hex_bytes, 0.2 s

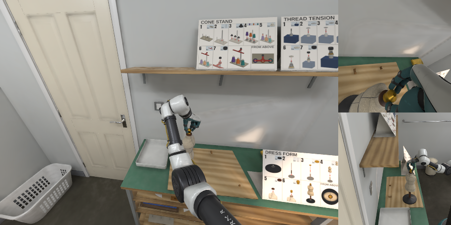R 120 391 556, 0 100 -1, 79 1 61, 24, tips 15 28 124, 24 67 125, 7 66 125, -9 40 60, -22 39 54. Base. Camera 789, 0 44 90, 100 0 0

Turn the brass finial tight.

7FE7FD7FF80D7FB2D3C138008008008008008008008008008008008007FF80080D800800800
